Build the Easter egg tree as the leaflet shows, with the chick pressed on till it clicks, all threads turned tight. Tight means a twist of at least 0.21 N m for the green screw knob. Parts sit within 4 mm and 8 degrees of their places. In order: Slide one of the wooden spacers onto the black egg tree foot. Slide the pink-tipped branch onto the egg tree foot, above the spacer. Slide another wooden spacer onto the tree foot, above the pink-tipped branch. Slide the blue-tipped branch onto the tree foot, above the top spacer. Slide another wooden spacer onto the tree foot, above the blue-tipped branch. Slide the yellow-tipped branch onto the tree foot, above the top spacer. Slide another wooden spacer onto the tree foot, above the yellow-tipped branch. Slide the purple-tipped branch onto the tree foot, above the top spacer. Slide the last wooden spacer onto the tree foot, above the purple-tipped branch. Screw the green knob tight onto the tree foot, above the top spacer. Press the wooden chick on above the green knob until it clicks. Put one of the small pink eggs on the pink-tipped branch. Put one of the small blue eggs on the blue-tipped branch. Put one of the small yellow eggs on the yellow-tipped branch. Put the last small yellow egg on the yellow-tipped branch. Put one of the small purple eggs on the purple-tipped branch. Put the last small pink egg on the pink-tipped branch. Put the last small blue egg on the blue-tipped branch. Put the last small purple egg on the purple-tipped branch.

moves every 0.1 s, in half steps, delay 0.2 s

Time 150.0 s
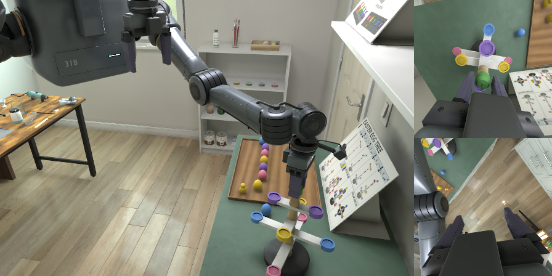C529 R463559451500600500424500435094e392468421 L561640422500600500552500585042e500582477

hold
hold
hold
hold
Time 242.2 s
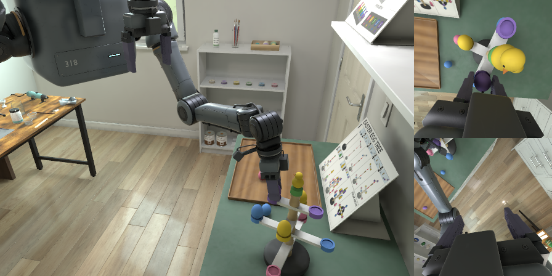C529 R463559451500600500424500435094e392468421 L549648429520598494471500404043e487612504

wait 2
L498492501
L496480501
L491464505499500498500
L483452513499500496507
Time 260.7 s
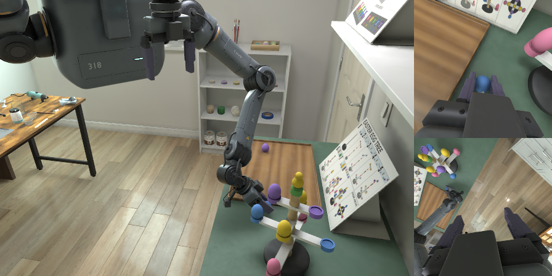C529 R478559434500600500415500448094e404468416 L557695473570571503505500400034e549592529

L560434471499516498500
L570436465500520500500e528448517
L574440463500522500500e527446515
L572442464500522500500e525448514
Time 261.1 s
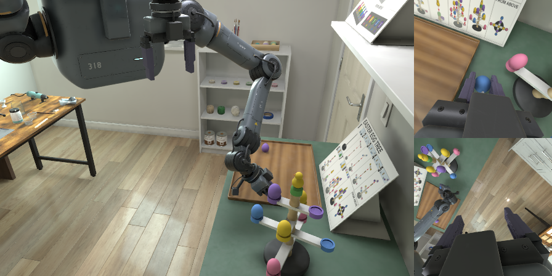C529 R478559434500600500415500448094e404468416 L568681467571571496495500400034e556581534

L564448467500524500500
L560452466500526500500
L553458471500530500500
L548464473500532500500
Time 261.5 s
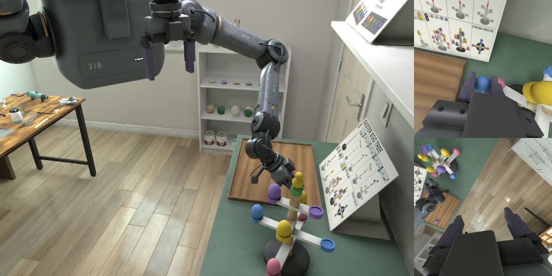C529 R479559434500600500415500448094e404468416 L583668460569571484477500403034e560570537

L541468474498534501500
L538472475498534501500
L536474476500536500500
L533476475500536500500
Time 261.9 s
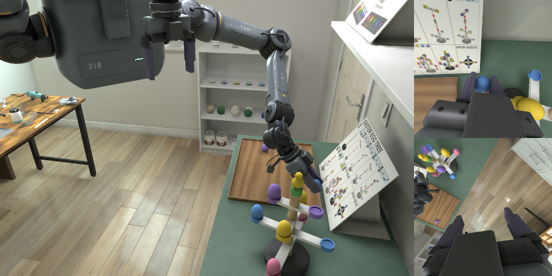C529 R479559434500600500415500448094e404468416 L593661453562571467453500412034e562562541

L529478474500536500500
L526480473500536500500
L521484471498536501500
L516486468498536501500
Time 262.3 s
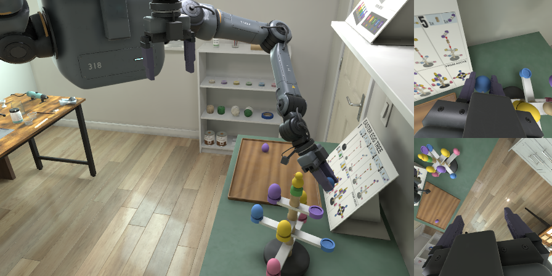C529 R478559434500600500415500448094e404468416 L600655448551571451431500428034e562558543

L512488465500536500500
L510490464500536500500
L505492462500536500500
L503494463500536500500
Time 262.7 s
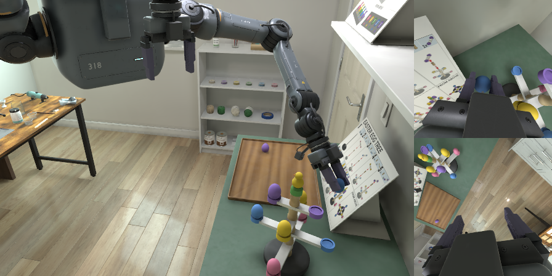C529 R479559434500600500415500448094e404468416 L603653440535571439413500450034e563558542

L502494461500536500500e507504467
L502492461500536500500
L500494461500536500500
L497500465500536500500
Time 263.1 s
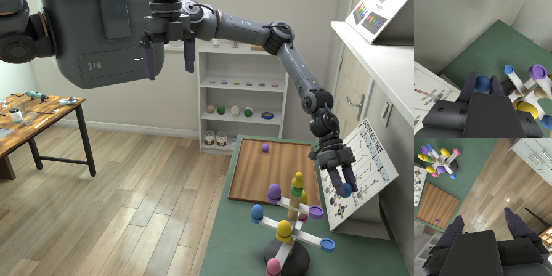C529 R479559434500600500415500448094e404468416 L604651432517571431403500476034e564559535

L491504465500536500500
L485510465500534500500
L476518466502534499500
L471522468502536499500
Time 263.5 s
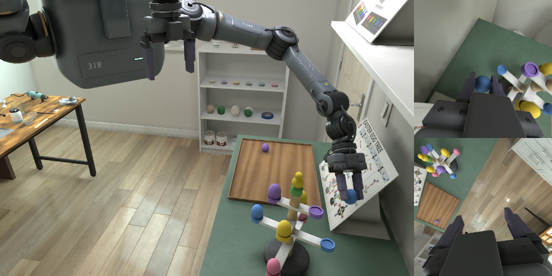C529 R479559434500600500415500448094e404468416 L603651423497570429400500504034e565563524

L463528469500536500500
L457536471501536502500
L457538471500534500500
L459534471500528500500
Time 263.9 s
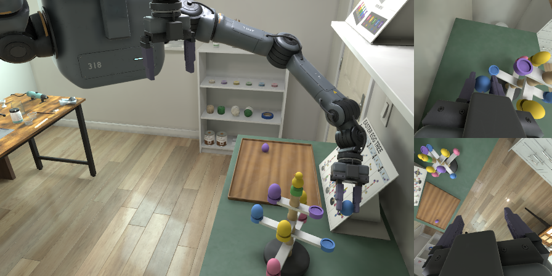C529 R479559434500600500415500448094e404468416 L595657417478571433405500531034e563567509

L461532470500522500500
L466528468500518500500
L474522471502510499500
L482516475
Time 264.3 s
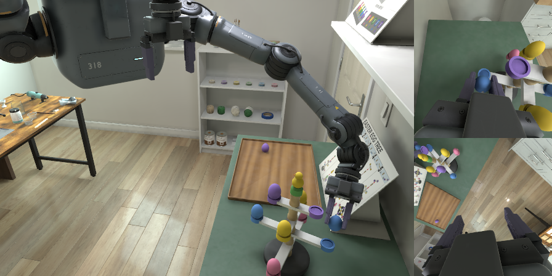C529 R479559434500600500415500448094e404468416 L587664411465570438413500549034e560570497

L489510483500500500500
L494506489
hold
L500502500
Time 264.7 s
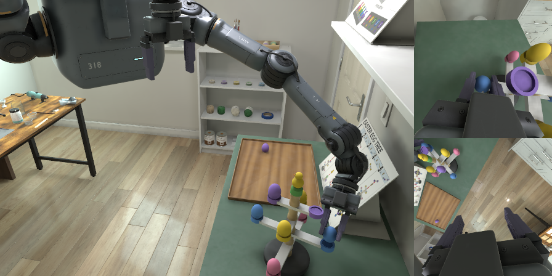C529 R478559434500600500415500448094e404468416 L583668405462571440415500553034e556574489

hold
hold
L500502500
L500504500
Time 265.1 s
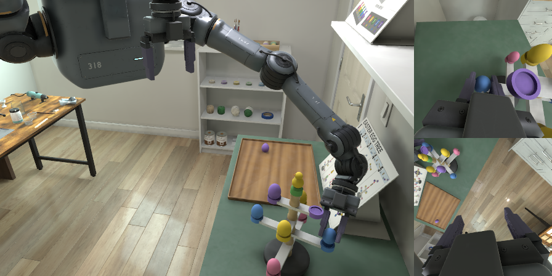C529 R478559434500600500415500448094e404468416 L583668405462571440415500553034e556574489

L500508500
L500510500
L498510501
L500508500500500500510
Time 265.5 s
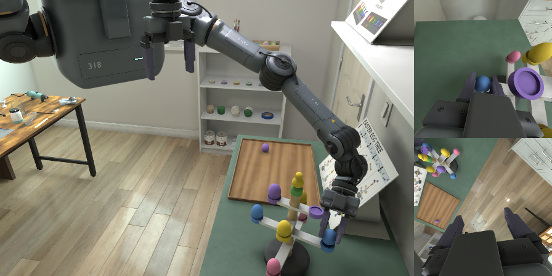C529 R478559434500600500415500448094e404468416 L583670405462571440415500553034e554575487

L500504500500502500509
hold
hold
hold
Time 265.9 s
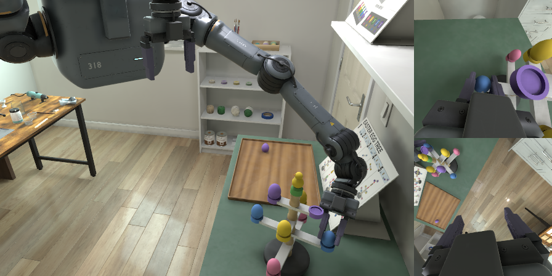C529 R478559434500600500415500448094e404468416 L582671405462571440416500554034e553576486

hold
hold
hold
L505494507
L509486514
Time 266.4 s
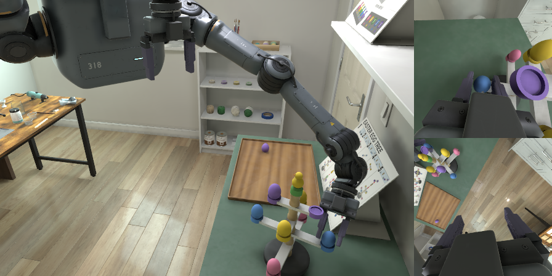C529 R479559434500600500415500448094e404468416 L582671405462571440416500554043e553576486

L520476524500496500500
L529472532498494501507
L544482537496488501500
L554496535494480502500
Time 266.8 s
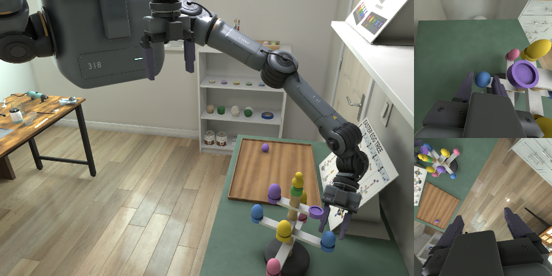C529 R479559434500600500415500448094e404468416 L587666410464570439414500551043e558572493

L555512537493474505500
L552522540491468505500
L540526545491466504500
L531524553492466501500
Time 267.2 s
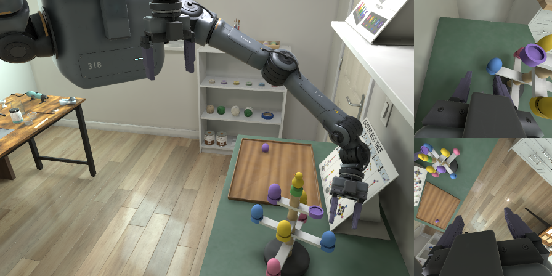C529 R479559434500600500415500448094e404468416 L598668418474566429406499534050e558576501

L515518563494464500500e507504609
L503516570496464500500
L493510578497464499500
L488506582500464500500
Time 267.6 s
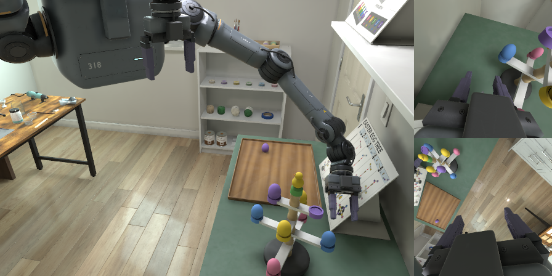C529 R479559434500600500415500448094e404468415 L603672432494563422400500508050e559578523

L485506589500464500500
L482508594500464500500
L481510597501462502500
L481510597503462501500
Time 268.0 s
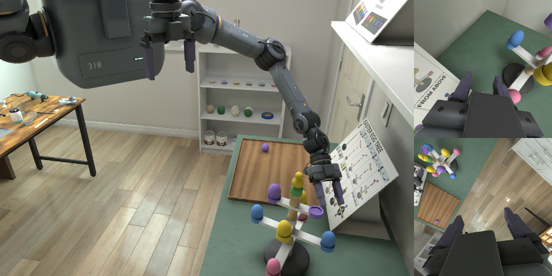C529 R478559434500600500415500448094e404468415 L599674451516563424402500479050e557572544

L479510598502464499500
L480510600500464500500
L481510601501464502500
L480510600503464501500
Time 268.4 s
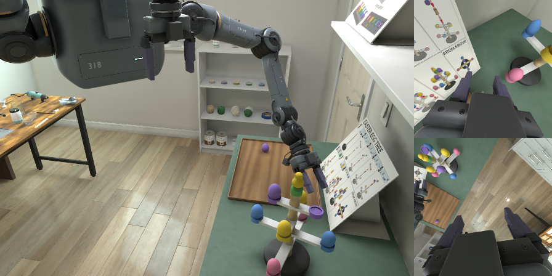C529 R478559434500600500415500448094e404468415 L595676473537564433412500452050e555565555

L480512600503464501500e499482513
L480512600503462501500
L480508600501462502500
L477510603501464502500
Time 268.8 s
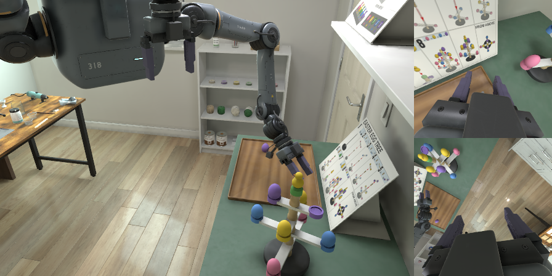C529 R478559434500600500415500448094e404468416 L591678496553566447429500429050e555561559

L479510602503464501500
L478510600503464501500
L478510600500462500500
L477512603501462502500
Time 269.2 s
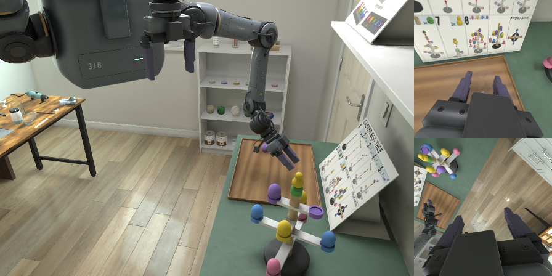C529 R479559434500600500415500448094e404468416 L586680519565567464452500412050e553560562

L475510604501464502500
L477508603503464501500
L474510602501462502500
L476510601501462502500
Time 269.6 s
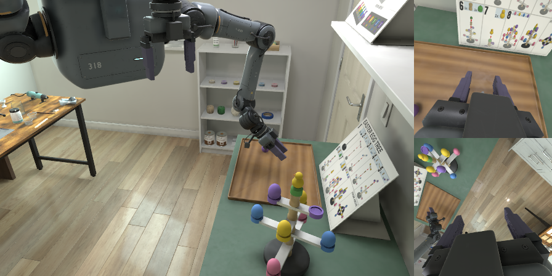C529 R478559434500600500415500448094e404468416 L581682542571569484479500402050e551561564

L475510604501464502500
L474508602501464502500
L474508595501466502500
L477508586501468502500
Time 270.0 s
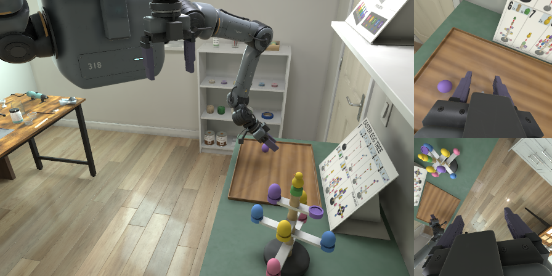C529 R478559434500600500415500448094e404468416 L575684565572570505507500400050e549562566

L480508572501474502500
L485504555501480502500
L490502536501486502500
L495502521501492502500
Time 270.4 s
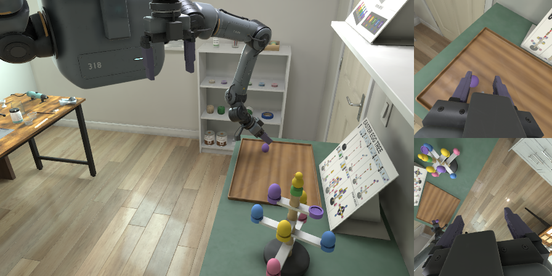C529 R478559434500600500415500448094e404468416 L571685581568570519527500404050e548561568

hold
L499500503500498500500
hold
hold
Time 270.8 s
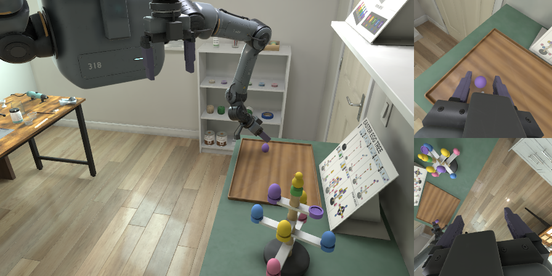C529 R479559434500600500415500448094e404468416 L570686584567571522531500405050e548561568

hold
L502510499
L504522500
L507538502
L511550502e486542497
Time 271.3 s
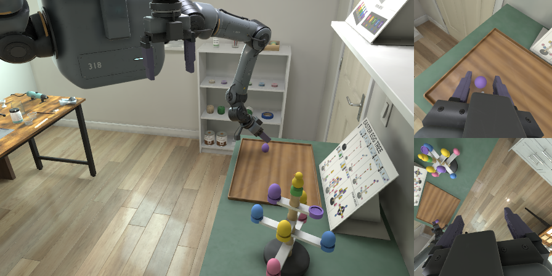C529 R479559434500600500415500448094e404468416 L571688584567571522531500405050e547563568

L510550503
L507542502
L503530503
L502518499
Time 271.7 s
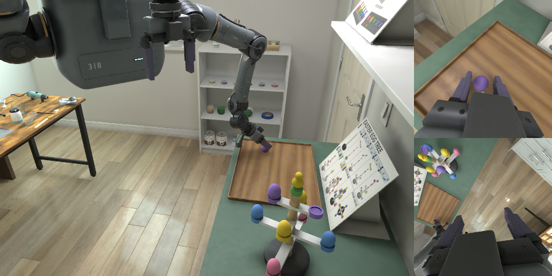C529 R478559434500600500415500448094e404468416 L573698585567571522531500405050e544572568

hold
L500502500
L501500502500500500471
L500500500
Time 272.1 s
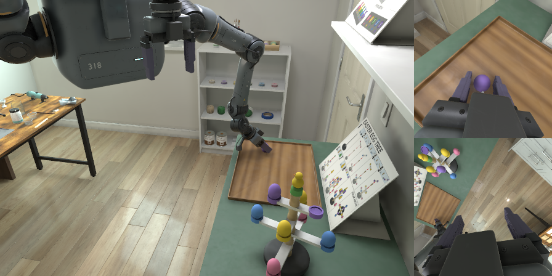C529 R479559434500600500415500448094e404468416 L573701585567571522531500405050e543574568

hold
hold
hold
hold
hold
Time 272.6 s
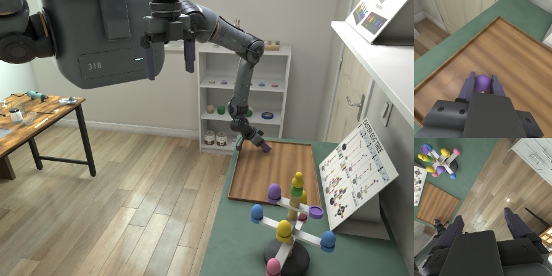C529 R478559434500600500415500448094e404468416 L573701585567571522531500405036e543574568

hold
L500490500
L500478500
L503460497500502500500
L504448488500506500500
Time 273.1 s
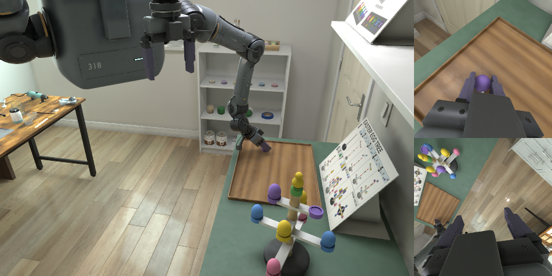C529 R478559434500600500415500448094e404468416 L573699585567571522531500405035e544572568

L510448464500512500500
L513458437500520500500
L519468414500530500500
L522476400500536500500
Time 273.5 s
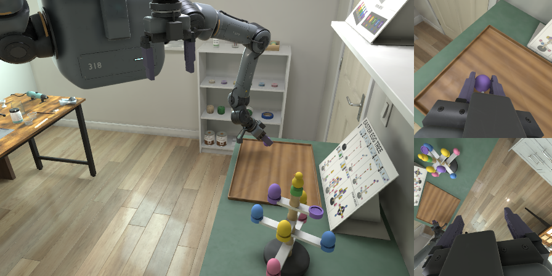C529 R479559434500600500415500448094e404468416 L575688577569571516522500402035e549562567

L522478393499536498500
L521478392497536499500
L522478393498538501500
L522478393500538500500
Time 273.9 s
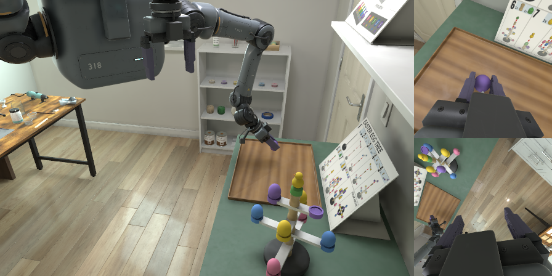C529 R478559434500600500415500448094e404468416 L579683554571571496495500400035e551559565

L519478392500538500500
L519478392500536500500
L520476394498536501500
L517476397498538501500
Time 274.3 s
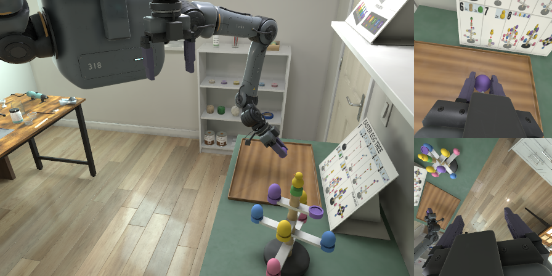C529 R478559434500600500415500448094e404468416 L584678529567571477467501406035e554555563

L515474400500538500500
L516472402500536500500
L517470404500536500500
L516470406500538500500
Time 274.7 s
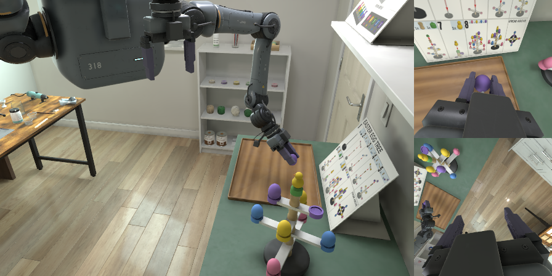C529 R478559434500600500415500448094e404468416 L587673510559571461444500417035e555552561

L515470409501538502500
L512468412501536502500
L510466413498536501500
L507466416498536501500
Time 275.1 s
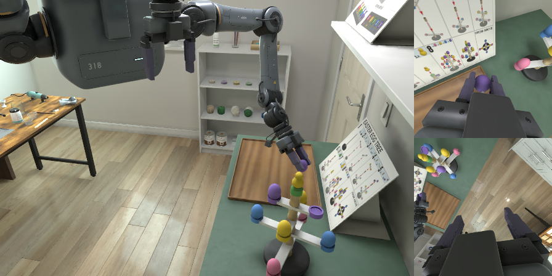C529 R479559434500600500415500448094e404468416 L590665486543571444421500439035e557548559

L504466419500536500500
L500466421500538500500
L495466425500538500500
L491466426501536502500
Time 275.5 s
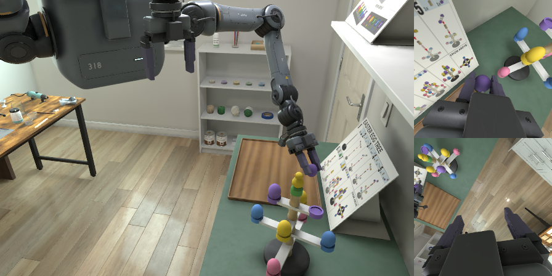C529 R479559434500600500415500448094e404468416 L591657468526570434407500464035e558548557

L488466430501536502500
L484466431500536500500
L482470430500536500500
L482474430500538500500e508536465
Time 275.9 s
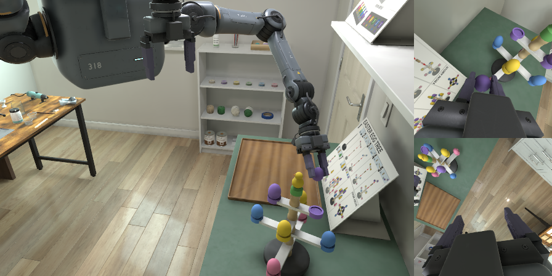C529 R479559434500600500415500448094e404468416 L589651454508571430401500488035e559551555

L480478431500538500500e512536453
L478478431500536500500
L474482433500536500500
L474482433500536500500
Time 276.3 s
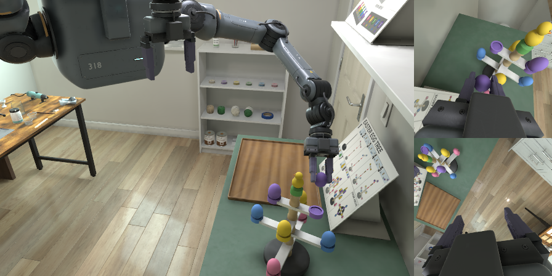C529 R478559434500600500415500448094e404468416 L584645436486570431402500520035e561561545

L475484435502534499500
L475488439502530499500
L474494443500524500500
L476502449500518500500
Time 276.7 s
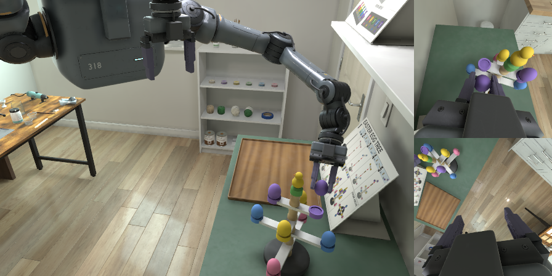C529 R479559434500600500415500448094e404468416 L579641424470571436409500542035e563566532

L481506460500512500500
L484508470
L488508481
L491506488
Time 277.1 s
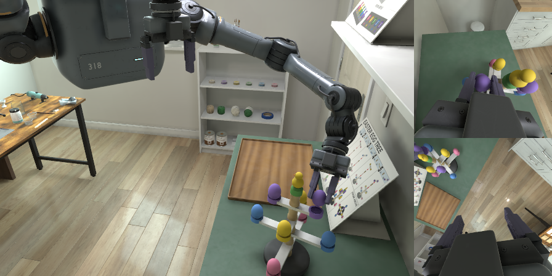C529 R479559434500600500415500448094e404468416 L574642413462571440415500553035e563570516

hold
hold
hold
L503504501
L503506501
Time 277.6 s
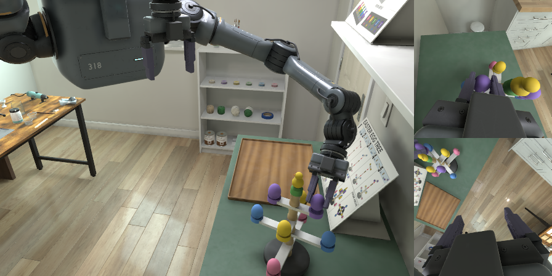C529 R479559434500600500415500448094e404468416 L572643411463571440415500553035e563570515

L501510502
L501512504
L501510502
L500506500500500500510
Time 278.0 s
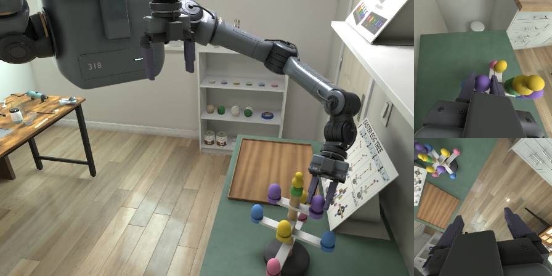C529 R478559434500600500415500448094e404468416 L573645412463571440415500553035e562571515

L500504500500500500508
hold
L500500500
hold
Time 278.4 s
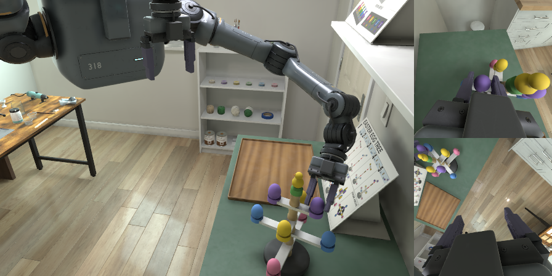C529 R479559434500600500415500448094e404468416 L573646412463571440415500553045e562571515

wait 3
L504494505
L509486512
L517478521
L518474532500498500517
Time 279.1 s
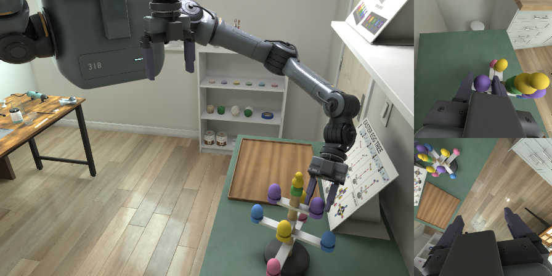C529 R478559434500600500415500448094e404468416 L573645413463571440415500553043e562571516

L514478542500496500500
L498484552502494499500
L470490563
L448492571502500499500
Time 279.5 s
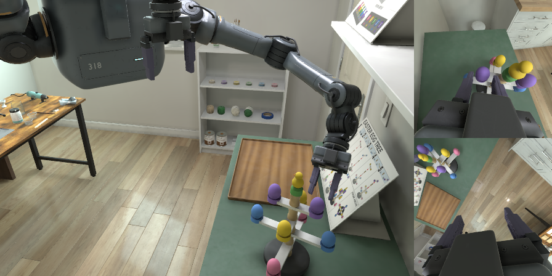C529 R479559434500600500415500448094e404468416 L577640420464571439414500551047e563567526

L437494575500504500500
L432492575
L425492567499504503500
L419494558497504503500
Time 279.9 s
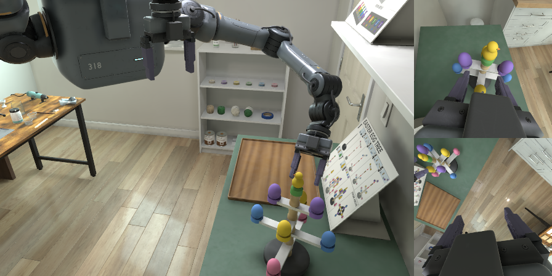C529 R479559434500600500415500448094e404468416 L565638436465572440414501551060e562558545

L413498548
L408500539
L413500531
L423500529500502500500
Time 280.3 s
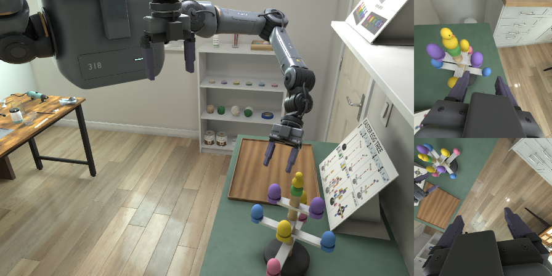C529 R479559434500600500415500448094e404468416 L546637449463571440415500552060e559547555

L438500523
L451500518
L468500512
L481500507
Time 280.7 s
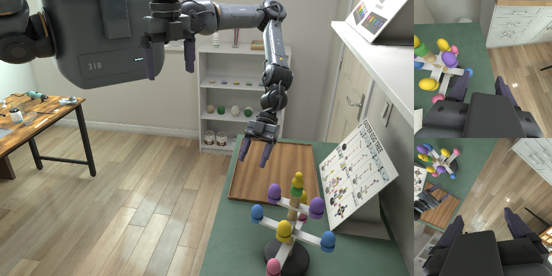C529 R478559434500600500415500448094e404468416 L532637454463571440415500553060e558543557

L491500504
hold
hold
hold
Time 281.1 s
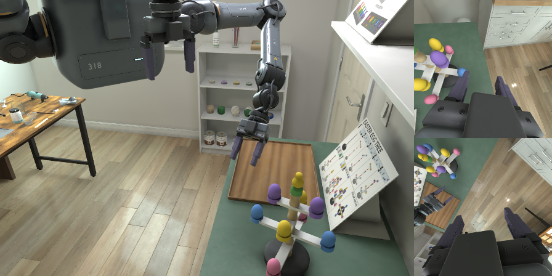C529 R479559434500600500415500448094e404468416 L527637456462571440415500553060e558542558

hold
L499500498
hold
hold
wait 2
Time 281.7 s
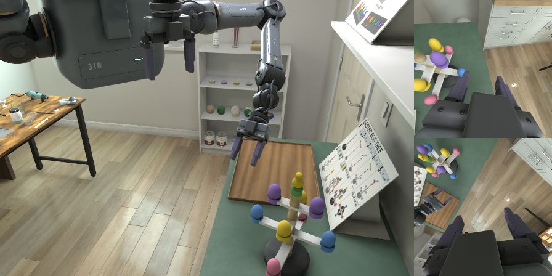C529 R479559434500600500415500448094e404468416 L527637456462571440415500553060e558542558

hold
hold
hold
hold
